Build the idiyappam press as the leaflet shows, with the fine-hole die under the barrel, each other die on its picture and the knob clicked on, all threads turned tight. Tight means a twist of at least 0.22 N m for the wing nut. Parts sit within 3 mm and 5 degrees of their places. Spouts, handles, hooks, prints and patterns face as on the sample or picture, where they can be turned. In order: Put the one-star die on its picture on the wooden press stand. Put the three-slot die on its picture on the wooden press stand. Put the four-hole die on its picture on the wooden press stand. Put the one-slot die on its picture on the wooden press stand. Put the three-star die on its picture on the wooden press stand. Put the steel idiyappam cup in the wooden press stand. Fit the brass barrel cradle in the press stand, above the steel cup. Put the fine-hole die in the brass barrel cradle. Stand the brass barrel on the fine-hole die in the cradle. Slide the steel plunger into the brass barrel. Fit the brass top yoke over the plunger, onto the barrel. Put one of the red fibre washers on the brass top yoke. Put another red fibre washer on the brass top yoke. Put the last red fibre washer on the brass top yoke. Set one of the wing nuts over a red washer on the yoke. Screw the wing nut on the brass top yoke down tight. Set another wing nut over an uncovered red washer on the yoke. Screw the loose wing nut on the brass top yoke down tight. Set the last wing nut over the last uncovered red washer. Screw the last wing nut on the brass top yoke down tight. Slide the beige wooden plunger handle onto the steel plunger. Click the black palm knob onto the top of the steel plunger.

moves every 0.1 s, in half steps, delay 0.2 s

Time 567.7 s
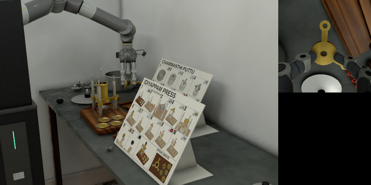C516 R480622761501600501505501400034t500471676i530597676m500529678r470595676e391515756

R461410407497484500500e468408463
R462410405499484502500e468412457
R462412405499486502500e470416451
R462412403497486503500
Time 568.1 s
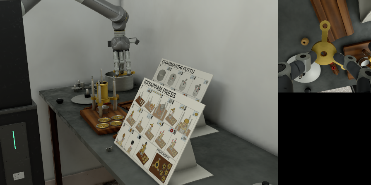C516 R473605743501600501516501401034t500471676i530596676m500529678r470595676e383493748

R459416400497484503500
R458424397499484502500
R457432393499484502500
R456442387499484502500
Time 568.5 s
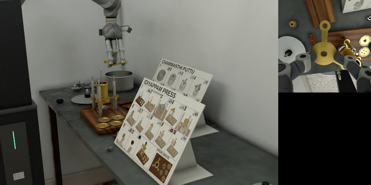C516 R462586719501600501528501404034t500472676i530596676m500529678r470595676e375476735

R460464396499484502500
R466488414499488502500
R478512442497492500500
R490530471497496500500
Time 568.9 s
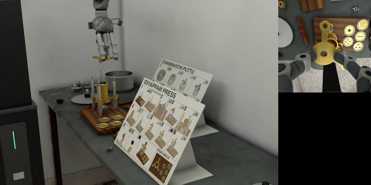C516 R455581700500600501538501407034t500472676i530596676m500529678r470595676e370465721

R496528489
R500512497
R500500497
hold
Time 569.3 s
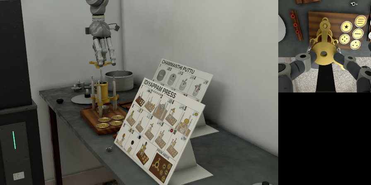C516 R453586696500600500539500408034t500472676i530596676m500529678r470595676e372466721

hold
hold
R500512500
R500526500
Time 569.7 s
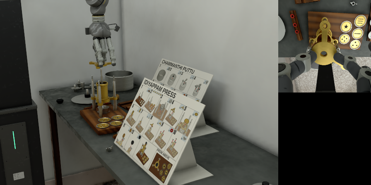C516 R453586696500600500539500408034t500472676i530596676m500529678r470595676e372466721

R502530501
R499530502
R497538500
R500546500
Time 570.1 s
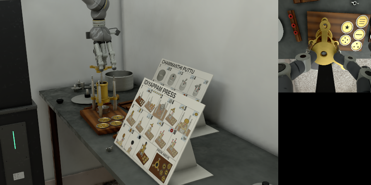C516 R453594696500600500539500408034t500472676i530596676m500529678r470595676e376469723

R500542500
R498530499
R498524499
R500524500
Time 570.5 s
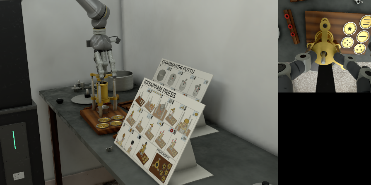C516 R453602696500600500539500408034t500472676i530596676m500529679r470595676e380473725

R500520500
R500516500
R500508500
hold
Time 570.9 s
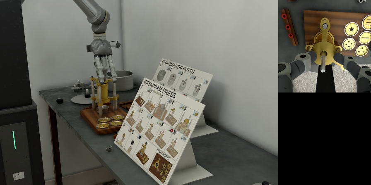C516 R453607696500600500539500408034t500472676i530596676m500529679r470595676e383475726

hold
R500498500
hold
R500500500t500517494i500502499m500472490r500503499
Rt500507497i500513492m500485495r500514492
Rt500496500i500518489m500500499r500524485
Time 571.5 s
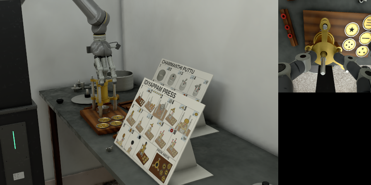C516 R453608696500600500539500408034t500472676i530596676m500529678r470595676e384475727

Rt500492500i500524483m500505500r500521486
Rt500491500i500518487m500507500r500515490
Rt500493500r500509493
Rt500497500i500505496m500503500r500506495
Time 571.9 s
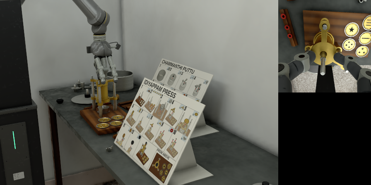C516 R453608696500600500539500408043t500466676i530620661m500532678r470619661e384475727

hold
Rr500504496
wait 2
R500480500
R500460500
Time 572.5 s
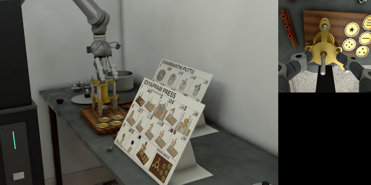C516 R453608696500600500539500408049t500463676i530625657m500535678r470622660e384475727

R497460503500504500500
R496470505500510500500
R495488509500516500500
R495506509500518500500
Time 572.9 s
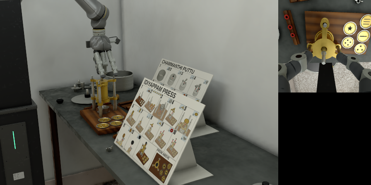C516 R453600697501600500536500407049t500463676i530625657m500535678r470622660e379472726

R496522507499512502500
R499528502499506502500
R500518500
R500506500
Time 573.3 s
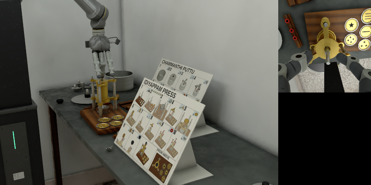C516 R452604698500600500526500404049t500463676i530625657m500535678r470622660e380474729

hold
hold
hold
Rt500492503m500508502
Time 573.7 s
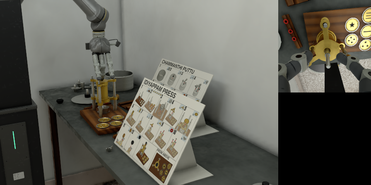C516 R452604698500600500527500404049t500463676i530625657m500535678r470622660e380475729

Rt500474506m500526505
Rt500457503m500541503
Rt500453498m500543498
Rt500466495m500532495
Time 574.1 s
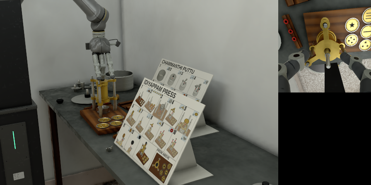C516 R452604698500600500527500404109t500434682i530625657m500566683r470622660e380475729

hold
Rt500491497
Rt500496498
R500498500t500502499m500497500r500503497
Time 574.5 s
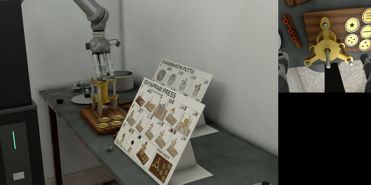C516 R452604698500600500527500404152t500409677i530625657m500590679r470622660e380475729

R500488500t500512499m500489499
R500476500m500489499
R499466502t500510499m500490499
R499462502500504500500t500508499m500489500
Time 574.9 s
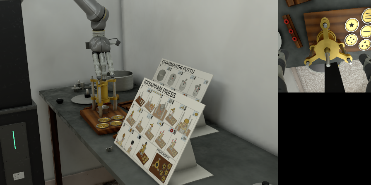C516 R452601698500600500527500404139t500417677i530625657m500580678r470621660e379473728

R496466505502510501500t500507500m500487500
R495474509502518501500t500506500m500487500
R493482515500528500500t500507500m500488500
R489490519500534500500t500507500m500488500
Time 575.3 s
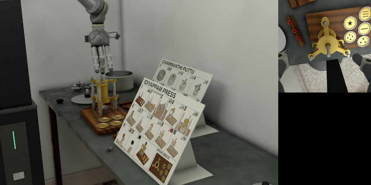C516 R452594700500600500519500402117t500426676i530625657m500566678r470621661e374471728

R488502521500540500500t500508499m500488500
R489510522500544500500t500508499m500488500
R489518525500544500500t500509500m500488495
R488524524500544500500t500509500m500488490
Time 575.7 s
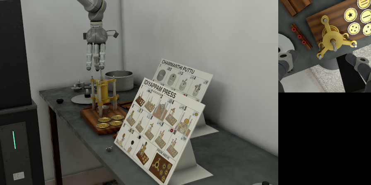C516 R449594704500600500489500401094t500434676i530625657m500552678r470621661e371473734

R486528522500544500500t500510500m500487483
R488530524500544500500t500510500m500488487
R488532524500544500500t500510500m500489492
R487532525500544500500t500511494m500489498
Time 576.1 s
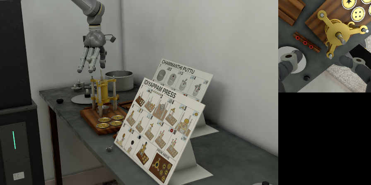C516 R447600709500600500456500410067t500444676i530625657m500535662r470621661e369479743

R488532524500544500500t500512489m500494499
R486532522500544500500t500512485m500495500
R488532524500544500500t500513487m500496500
R488532524500544500500t500510491
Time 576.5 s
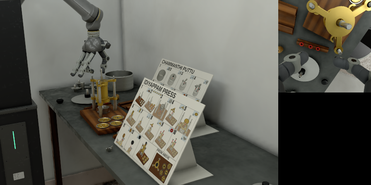C516 R444607715500600500428500431043t500459667i530625657m500526660r470621661e367488752

R488532524500544500500t500508496
R488532524501544498500t500505499
R488532524501544498500t500505501
R486532522500544500500t500503501m500499500
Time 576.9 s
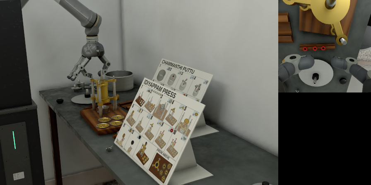C516 R441615721501600500407501463029t500470657i530625657m500522660r470621661e364498761

R488532524500544500500t500504499i500497502m500494498r500502498
R488532524500544500500t500503500i500500501m500500499r500504496
R488532524500544500500t500503499i500499501m500496498r500503497
R489530522500542500500t500502500i500502499m500503501r500505496
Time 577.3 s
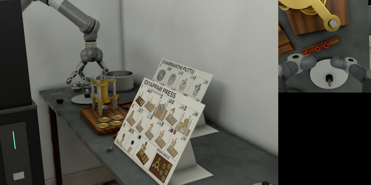C516 R439621725500600499400500493022t500474657i530623658m500519659r470620661e360508768

R489530519501536498500t500501500
R491532516503528500500
R495536509502518501500r500504496
R496538505500510500500
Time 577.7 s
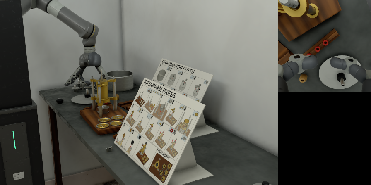C516 R436628730501600500402501521023t500475658i530625657m500521660r470622659e357517772

R499542502
R497542500r500504496
R500534500500500500500
R500524500
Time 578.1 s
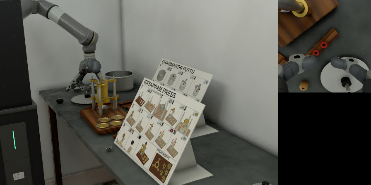C516 R436639730500600499403500525023t500475658i530625657m500522660r470621660e359524774

R500512500
hold
hold
R502522501
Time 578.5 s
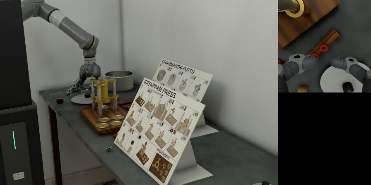C516 R436641730500600499403500526023t500475658i530625657m500522660r470622660e359526774

R500546503
R500552503502500501500
R500546500
R500536500
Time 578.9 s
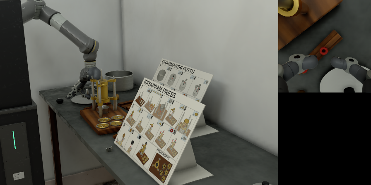C516 R436650731500600500403500526023t500475658i530625657m500522660r470622660e362532775

R498526499
R500512500
hold
hold
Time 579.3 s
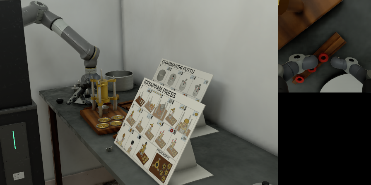C516 R436655731500600500403500526023t500475658i530625657m500522660r470622660e363536775

hold
Rt500504500m500496500r500503497
Rt500505500m500495500
Rm500495500
Rt500504500m500495500
Rt500503500m500495500
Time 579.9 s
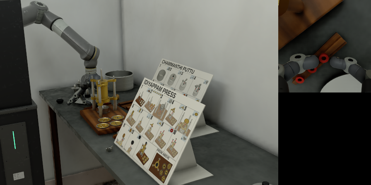C516 R436655731500600500403500526016t500479658i530625657m500518660r470621660e363536775

Rt500503500m500495500
Rt500499500m500499500
Rt500501499i500499501m500497498r500503497
Rt500503497i500495504m500494496r500499501
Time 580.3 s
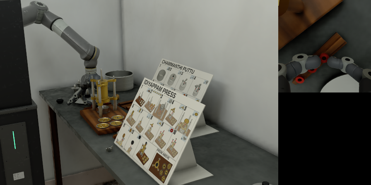C516 R436655731500600500403500526011t500481658i530625657m500515661r470621660e363536775

Rt500503498i500491508r500494505
Rt500504498m500494497r500492506
Ri500492506r500492506
Ri500492506r500494504
